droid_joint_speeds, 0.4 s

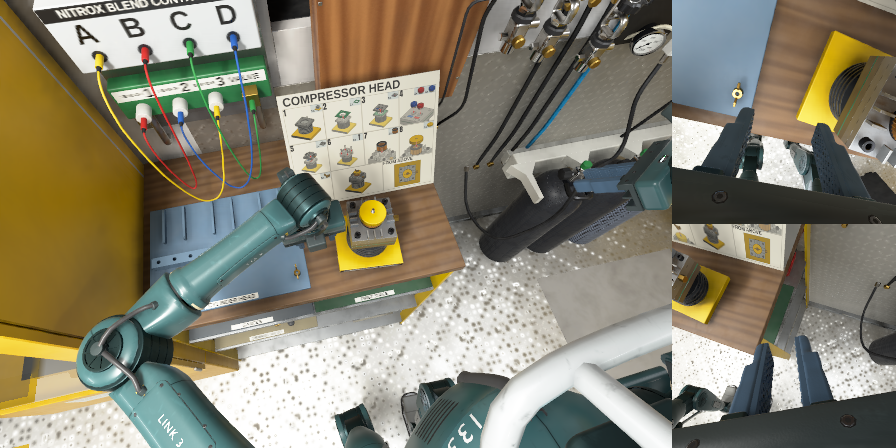R joints 76 94 -53 130 -81 72 11, 388 -317 305, 50 27 -82, 47 -88 0, 20. L joints 78 40 -78 106 -102 91 66, 464 136 155, 12 -6 -99, 1 -100 6, 51. Torso joints 480. Base. Camera 190 168 807, 41 -11 -91, -26 -97 0

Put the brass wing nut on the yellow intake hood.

[-0.01, 0.01, -0.01, 0.01, -0.01, -0.02, 0.00, 0.81, -0.26, 0.16, -0.18, -0.13, -0.10, -0.18, 0.12, 0.59, 0.004, 0.000, 0.000, 0.000]
